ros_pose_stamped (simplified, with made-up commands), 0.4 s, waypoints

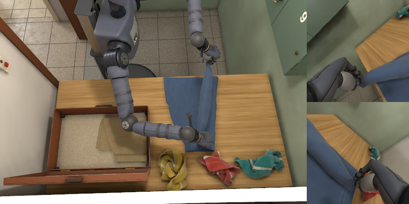R 568 -511 98, 0 0 -100, 99 16 0, 0, tips 15 38 125, 22 52 126, 7 55 127, -12 47 122, -27 48 110. L 569 -79 193, 0 0 -100, -99 -13 0, 0, tips 15 -39 125, 22 -53 126, 4 -50 125, -12 -47 122, -28 -49 109. Base. Camera 367 -814 1402, -7 35 -94, 99 14 -2
right_pose: {position: {x: 0.5678, y: -0.5112, z: 0.0981}, orientation: {x: -0.648, y: -0.762, z: 0.000, w: 0.001}}
right_gripper: {position: 0.0003}
right_thumb: {thumb_x: 0.0151, thumb_y: 0.0380, thumb_z: 0.1250}
right_index: {index_x: 0.0216, index_y: 0.0521, index_z: 0.1262}
right_middle: {middle_x: 0.0068, middle_y: 0.0546, middle_z: 0.1269}
right_ring: {ring_x: -0.0125, ring_y: 0.0472, ring_z: 0.1220}
right_little: {little_x: -0.0271, little_y: 0.0484, little_z: 0.1095}
left_pose: {position: {x: 0.5689, y: -0.0794, z: 0.1927}, orientation: {x: 0.751, y: -0.660, z: 0.001, w: 0.001}}
left_gripper: {position: 0.0000}
left_thumb: {thumb_x: 0.0154, thumb_y: -0.0390, thumb_z: 0.1246}
left_index: {index_x: 0.0219, index_y: -0.0531, index_z: 0.1265}
left_middle: {middle_x: 0.0037, middle_y: -0.0501, middle_z: 0.1253}
left_ring: {ring_x: -0.0124, ring_y: -0.0472, ring_z: 0.1219}
left_little: {little_x: -0.0280, little_y: -0.0490, little_z: 0.1095}
base: {forward: 0.0000, left: 0.0000, turn_left: 0.000}

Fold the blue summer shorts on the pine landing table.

right_pose: {position: {x: 0.5741, y: -0.5117, z: 0.0982}, orientation: {x: -0.648, y: -0.762, z: 0.000, w: 0.001}}
right_gripper: {position: 0.0000}
right_thumb: {thumb_x: 0.0223, thumb_y: 0.0844, thumb_z: 0.0965}
right_index: {index_x: 0.0179, index_y: 0.0238, index_z: 0.1113}
right_middle: {middle_x: 0.0049, middle_y: 0.0386, middle_z: 0.1183}
right_ring: {ring_x: -0.0124, ring_y: 0.0470, ring_z: 0.1220}
left_pose: {position: {x: 0.5750, y: -0.0790, z: 0.1926}, orientation: {x: 0.751, y: -0.660, z: 0.000, w: 0.001}}
left_thumb: {thumb_x: 0.0220, thumb_y: -0.0841, thumb_z: 0.0967}
left_index: {index_x: 0.0179, index_y: -0.0236, index_z: 0.1113}
left_middle: {middle_x: 0.0052, middle_y: -0.0369, middle_z: 0.1176}
left_ring: {ring_x: -0.0124, ring_y: -0.0476, ring_z: 0.1219}
left_little: {little_x: -0.0279, little_y: -0.0489, little_z: 0.1095}
base: {forward: -0.0044, left: 0.0000, turn_left: 0.000}
